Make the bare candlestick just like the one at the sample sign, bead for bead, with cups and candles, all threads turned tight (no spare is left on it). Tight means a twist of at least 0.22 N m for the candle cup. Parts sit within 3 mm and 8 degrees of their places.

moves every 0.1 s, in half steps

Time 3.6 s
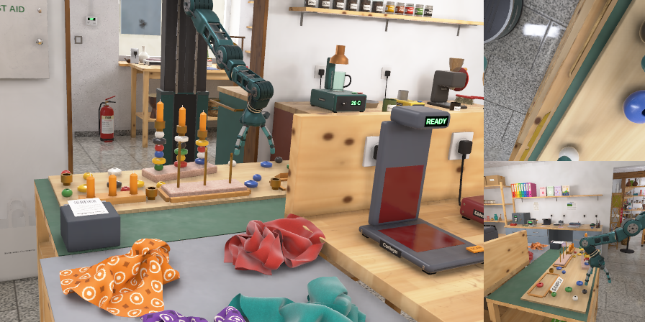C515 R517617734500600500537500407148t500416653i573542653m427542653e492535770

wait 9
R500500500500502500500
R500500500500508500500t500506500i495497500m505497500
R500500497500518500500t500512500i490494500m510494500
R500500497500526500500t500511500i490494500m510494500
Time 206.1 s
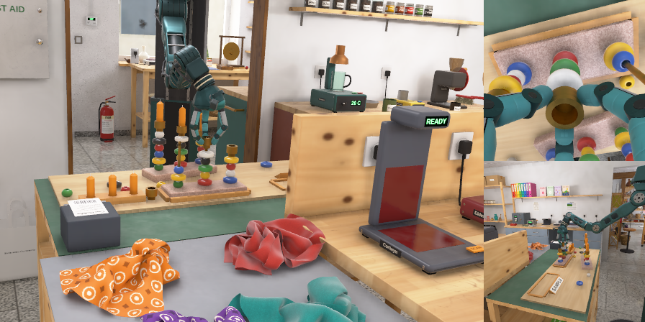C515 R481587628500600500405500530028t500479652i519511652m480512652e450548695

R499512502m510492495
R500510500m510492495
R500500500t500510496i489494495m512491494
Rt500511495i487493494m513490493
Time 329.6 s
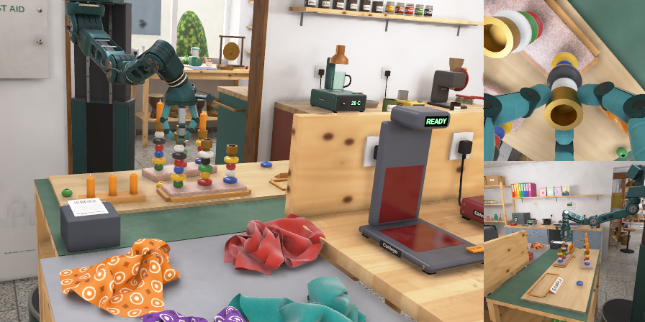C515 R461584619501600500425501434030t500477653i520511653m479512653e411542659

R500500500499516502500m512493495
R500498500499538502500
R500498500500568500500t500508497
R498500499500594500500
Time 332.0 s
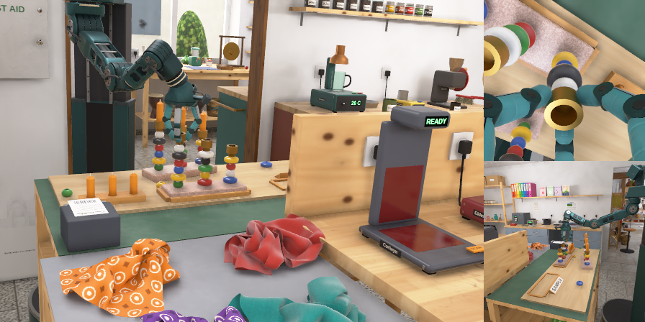C515 R461584619500600500407500463028t500478652i519511652m481511652e409549662

R500498500499612502500t500510496i489494495m512493494
R500498500498616499500i488493495m513492494
R500498500498600499500t500505498i494497497m506496497
R500498500498578499500t500499500i499500500m501500500
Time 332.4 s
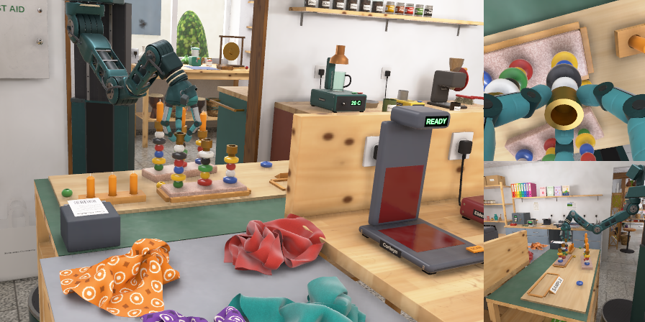C515 R461584619500600500407500538029t500477652i519511652m480512653e409560669

R501498498500548500500i501500500m499500500
R501500498500520500500t500498500i501501500m499501500
R500500500499490502500t500498500i502501500m499501500
R499502502499464502500t500497500i502501499m498501499
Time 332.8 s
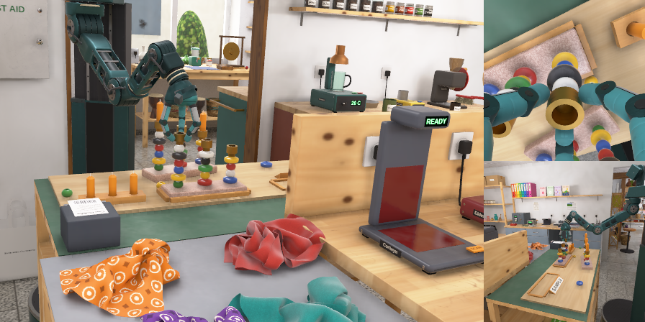C515 R461584619500600499411500545034t500475652i521512653m478513653e410561670

R500502500500434500500
R498500499502406501500i502501500
R498500499502390501500t500499500
R498500499501384498500t500501500
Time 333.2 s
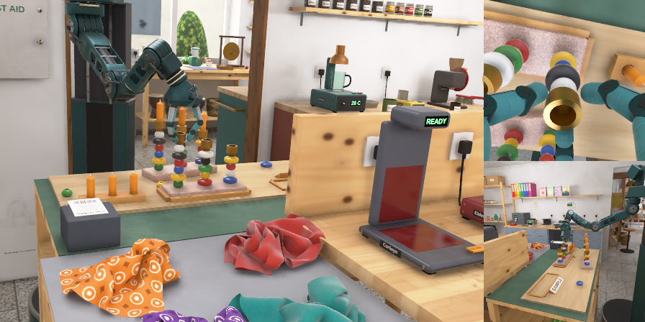C515 R461584619499600499401499489037t500473652i523513652m476514652e409555665

R502500501501398498500t500505500i496498500m504498500
R502498501501422498500
R502498501501452498500t500505500i496498500
Rt500499500i499499500m499500500
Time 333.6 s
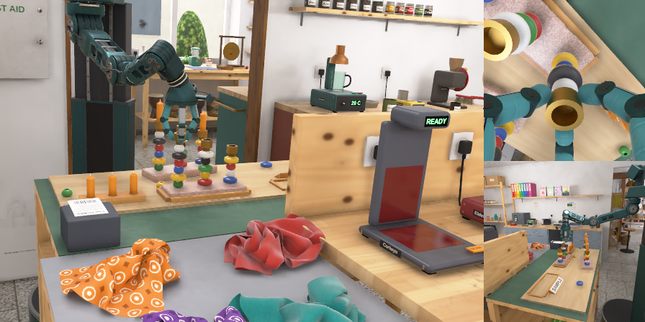C515 R462584619500600500424500435031t500477653i521512653m478513653e411543660

R498500499500510500500t500504498i495497498m505497498
R498500499500536500500t500509496i490494495m511494495
R498500499500568500500t500512495i486492493m515492493
R498500499500596500500i488493494
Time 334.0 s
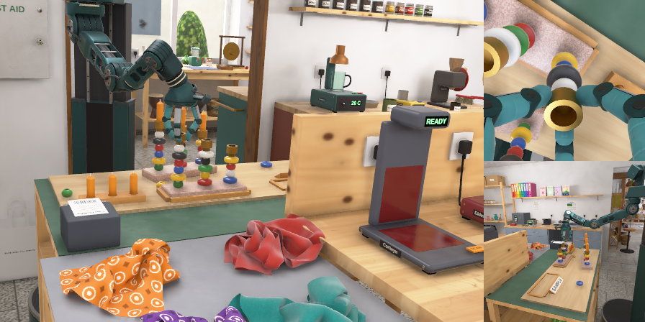C515 R461584619500600500407500464028t500478652i518511652m480512652e409549662

R500498500500610500500
R500498500500614500500t500510496i489494495m512493495
R500498500500600500500t500505498i495497498m506497498
R502498501497578500500t500499500i500500501m501500500
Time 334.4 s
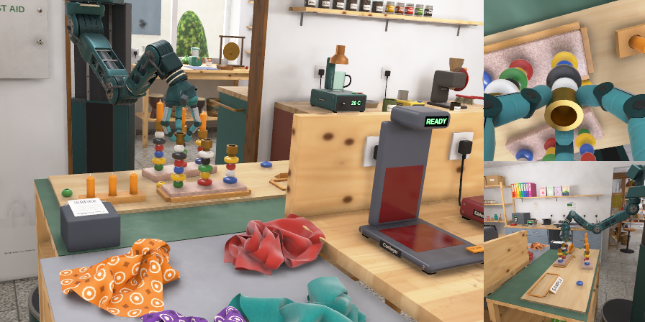C515 R461584619500600500407500538029t500478652i519511652m479512652e409560669

R502498501497548500500i501500500m499500500
R502500501500520500500t500498500i501501499m499501499
R500502500500490500500t500498500i501501499m498501499
R500500500500464500500t500497500
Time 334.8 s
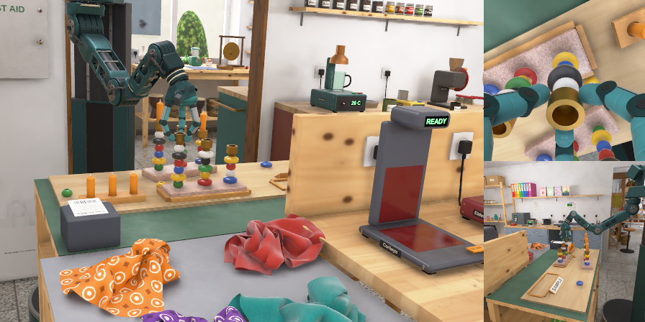C515 R461584619500600499411501545034t500475652i521512652m477513652e410562670

R497500500500434503500t500498500i501501500
R497500500502406501500m501500500
R500502500500390500500t500499500m500500501
R500500497501386498500t500500501m499501501
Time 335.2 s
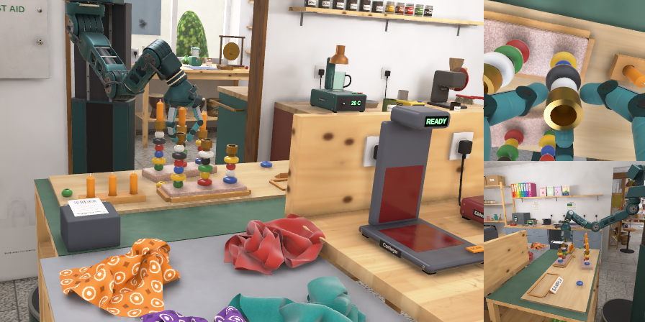C515 R461584619499600499402499479036t500473652i522513652m477513652e409555665

R500498500501398498500t500504500i497498500m503498500
R500498500501422498500t500505500m504498500
R502500501501452498500t500506499i497498500
R500500500500480500500t500500499i496498500m499500500
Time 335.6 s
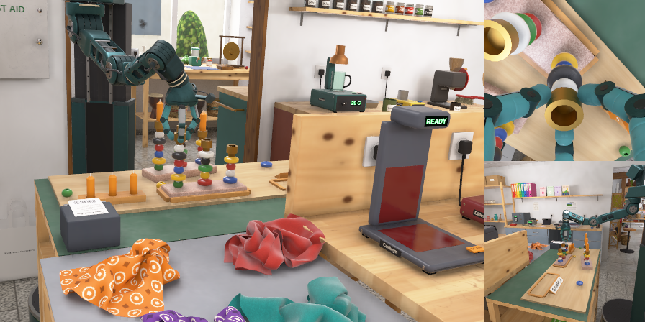C515 R462584619500600500424500435031t500477653i520512652m478512653e411543660

R498500499500494500500t500503498i496498498m505497498
Rt500507497i492495496m510494496
Rt500509497i491495495m511494495
Ri492495496m509495496
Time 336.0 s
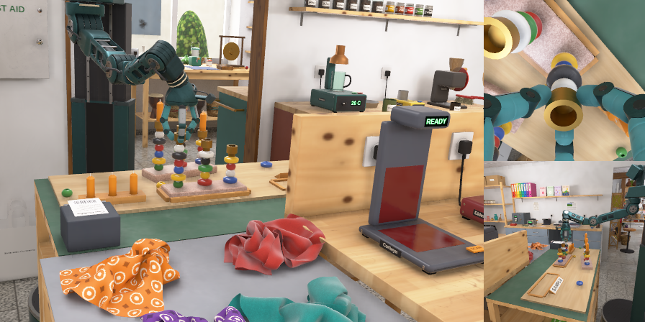C515 R461584619500600500425500434029t500477652i519511652m480512652e411542660

R500498500500516500500
R500498500500538500500
R500498500500566500500
R500498500500594500500
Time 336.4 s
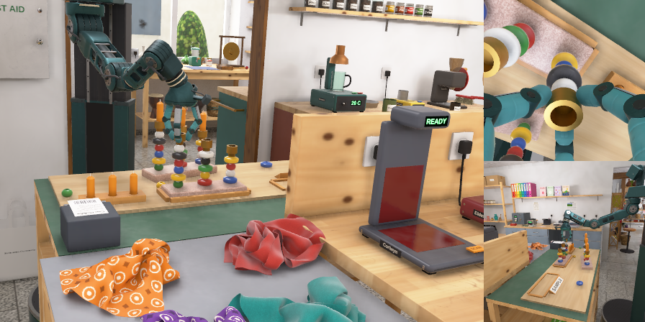C515 R461584619500600500407500464029t500478652i519511652m479512652e409549662

R499500502500610500500
R499500502500614500500i491495496m510494495
R500498500500600500500t500504499i496498498m505497498
R502498501497578500500t500499500i501500500m499500500
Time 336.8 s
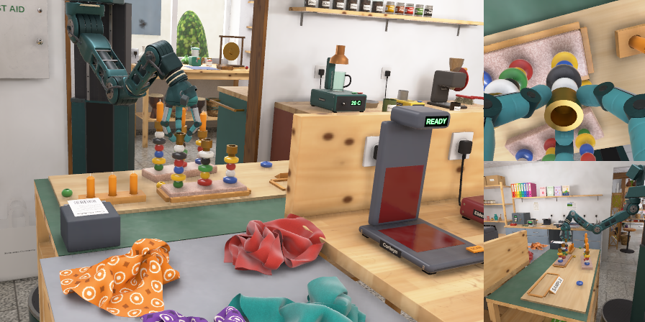C515 R461584619500600501405500531029t500478652i519511652m479512652e409560669

R502498501497548500500
R500500500500522500500t500498500i501501500m499501500
R500502500502490501500t500497500i501501500m498501500
R500500500500462500500
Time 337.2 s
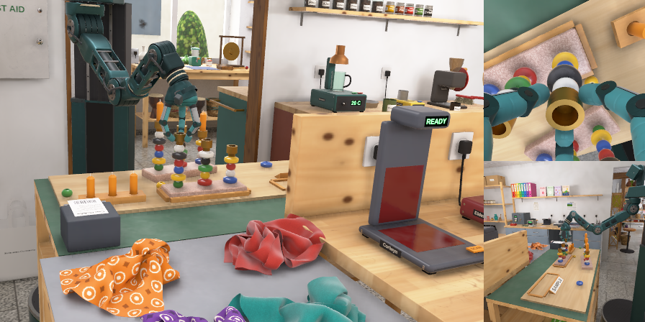C515 R461584619500600500411500545034t500475652i521512652m477513652e410561670

R499500502500432500500
R497500500500406500500
R498500499500390500500i501500500
R500500497500386500500
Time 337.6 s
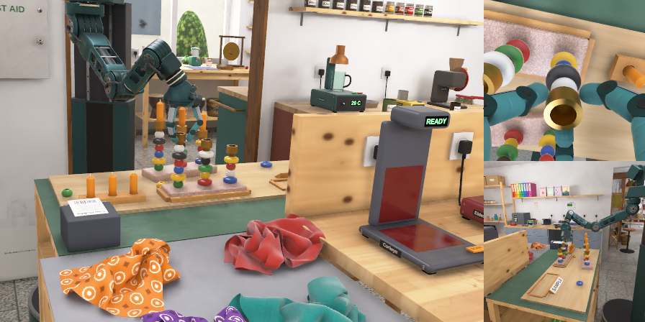C515 R461584619500600499401500488036t500474652i522513652m476514652e409556665

R501500498501400498500t500504500i496498500m504498500
R502498501501422498500i496498500
R500498503501452498500t500504500m504498500
R499498502500480500500t500501500i499500500m501500500
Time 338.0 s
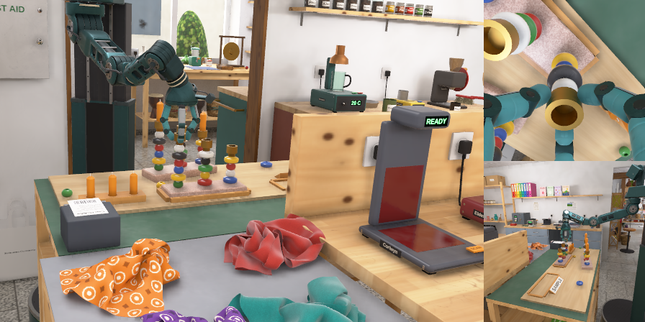C515 R461584619501600500424500435031t500477653i520512653m479512653e410544660

R498500499500510500500t500504498i494496497m506497497
R500500500500536500500t500508497i489494495m511494495
R500500500500568500500
R500500500500594500500m509495496
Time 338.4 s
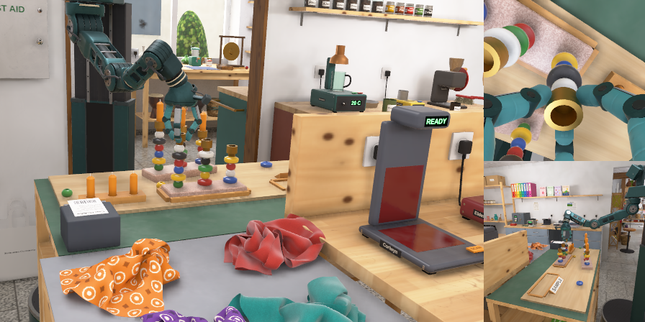C515 R461584619500600500410500456029t500477652i519511652m480512652e409549662

R500500500500610500500t500507497m510495496
R500500500500614500500i490494495m510494495
R500498500500602500500t500504499i495497498m505497498
R500498500500578500500t500499500i501500500m499500500
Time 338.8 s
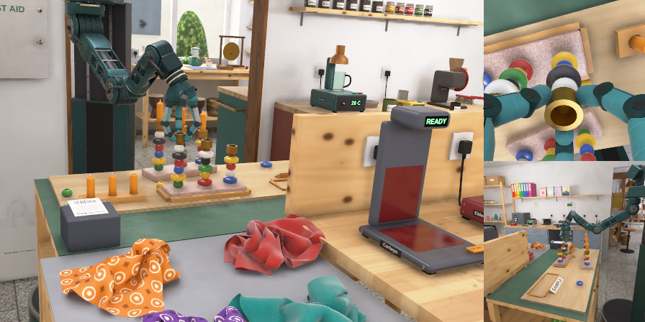C515 R461584619500600500407500538029t500477652i519511652m479512652e409560669

R502498501500548500500
R502500501499520502500t500498500i501501500m499501500
R500500500499490502500t500498500i501501500m498501500
R500500500500464500500t500497500i502501500
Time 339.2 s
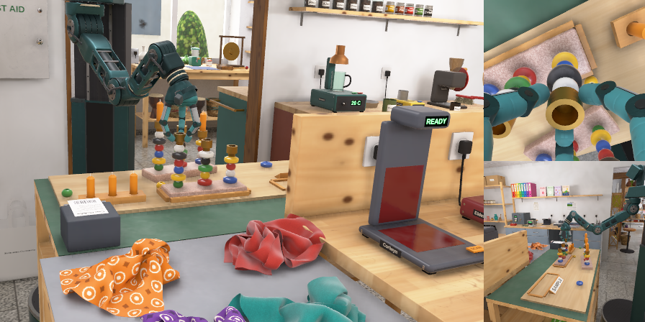C515 R461584619500600500411500545034t500475652i521512652m477513652e410561670

R500500500500434500500
R498502499500406500500
R498500499500388500500i501501500
R498500499500384500500i499500500m501500500
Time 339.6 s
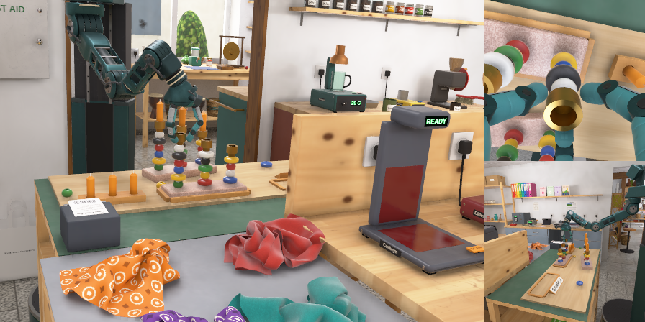C515 R461584619500600499402499478037t500473652i523513652m476514653e409555665

R500498500501400498500t500505500i496497500m504497500
R500498500501422498500
R500498500501452498500t500505500i496497500m505497500
Rt500501500i499500500m501499500
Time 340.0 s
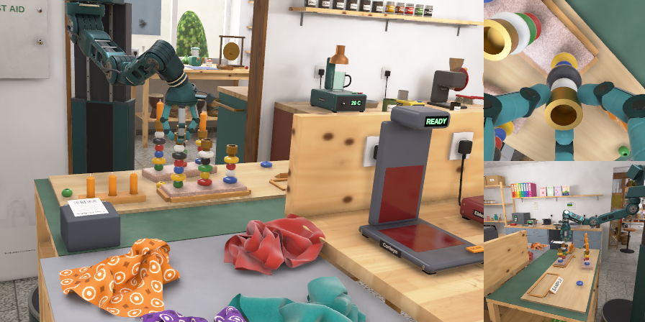C515 R461584619500600500424500435030t500477653i520511653m479512653e410543660

R500500500500510500500t500504498i494496497m507496497
R500500500500536500500t500509496i488493494m512493494
R500502500500566500500t500512495i486492493m515491493
R500500500500594500500m514492493
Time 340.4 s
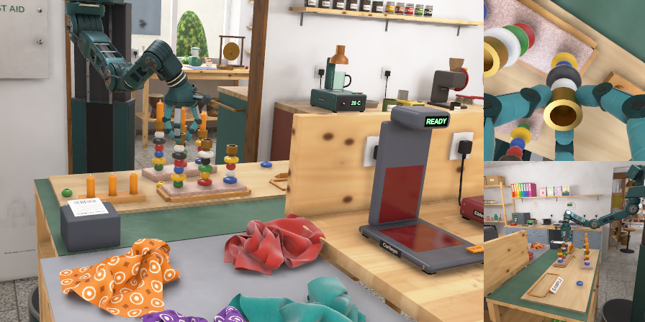C515 R461584619500600500410500455028t500477652i518510652m480512653e409549662

R500500500500610500500
R500500500500616500500t500510496i488493494
R500500500500602500500t500505498i494497497m507496497
R502500501500578500500t500499500i500500501m500500501
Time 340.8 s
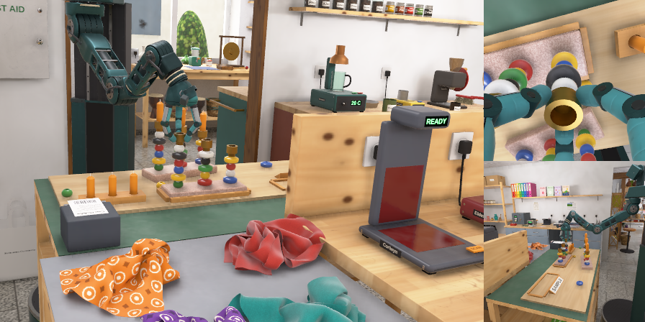C515 R461584619500600500407500538029t500477652i519511652m480512653e409560669

R502500501500548500500i501500500m499501500
Rt500498500i501501500m499501500
R500500500499490502500t500498500i501501499m498501499
R500500500499464502500t500497500i502501499m498501499
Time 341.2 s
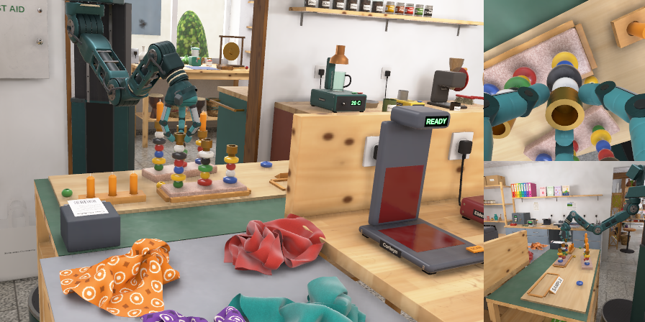C515 R461584619500600500411500545034t500475652i521512652m478513653e410562670

R500500500500434500500
R498500499500406500500
R498500499500390500500
R498500499501386498500
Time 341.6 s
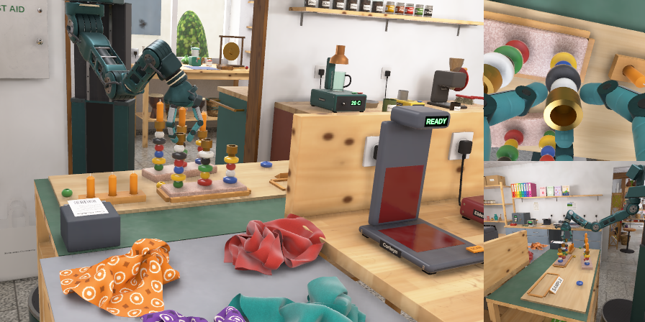C515 R461584619499600499402499479037t500473652i522513652m476514652e409556665

R500500500501398498500t500505500i497498500m504498500
R500498500501422498500
R502498501501452498500t500505500
R500498500500480500500t500499500i499500501m499500500
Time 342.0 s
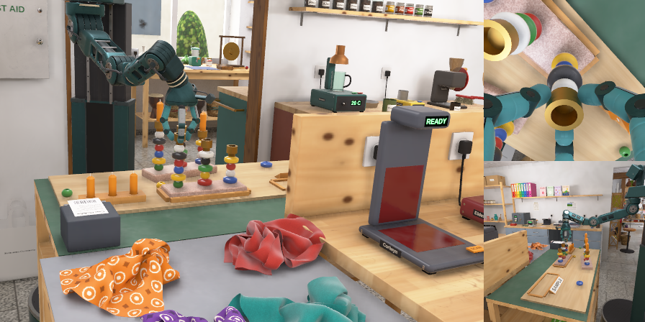C515 R461584619501600500424500435031t500477653i520512652m478512653e410544660

Rt500504498i495497498m505497498
R500500500500500500500t500509496i490494495m511494495
Rt500512495i487492493m514492493
hold
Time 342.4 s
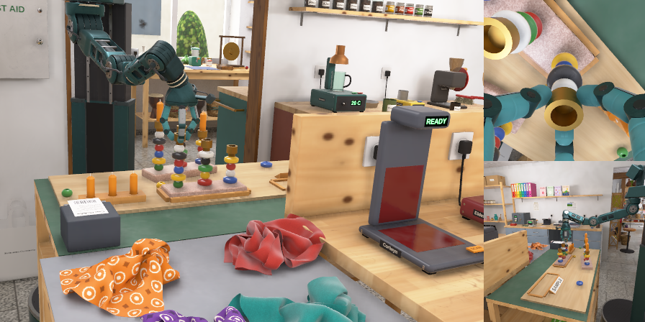C515 R461584619500600500424500435028t500478652i519511652m480512652e411543660

R500498500500514500500
R500498500500536500500m513493494
R498500499500566500500
R498500499499594502500
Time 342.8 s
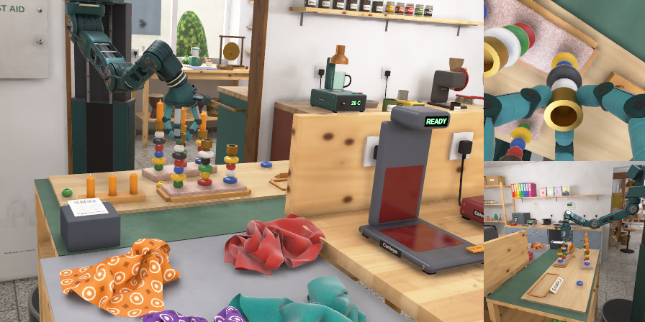C515 R461584619500600500407500464028t500478652i519511651m480512652e409549662

R500498500499610502500
R500498500500616500500t500510496i489494495m512493495
R500498500498602499500t500505499i494497498m506497498
R500498500498578499500t500499500i500500501m501500500
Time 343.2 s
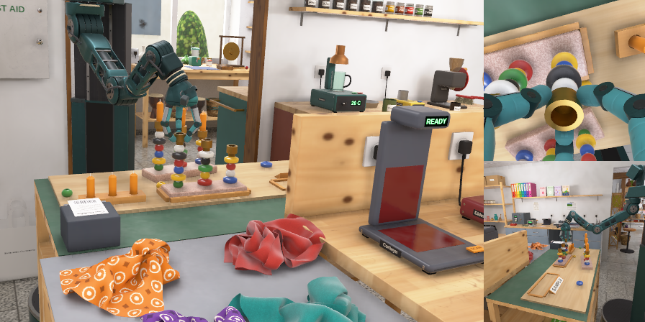C515 R461584619500600500405500532029t500478652i519511652m479512652e409560669

R500498500498548499500i501500500m499500500
R502500501500520500500t500498499i501501499m499501499
R500502500502490501500t500498500i501501499m499501499
R500502500500462503500t500498500
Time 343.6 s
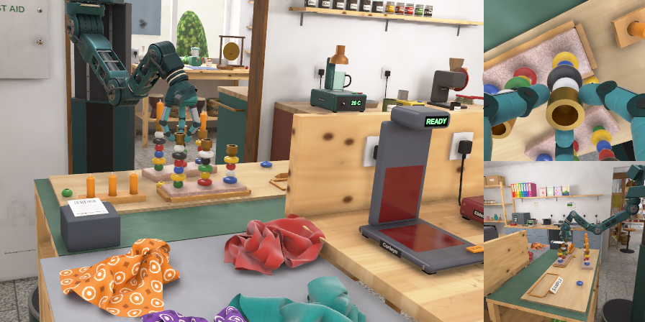C515 R461584619500600500411500545034t500475652i521512652m478513652e410562670

R498500499499432502500
R499500502500406500500
R500500500501390498500
R498500499501386498500i501501501m499501501
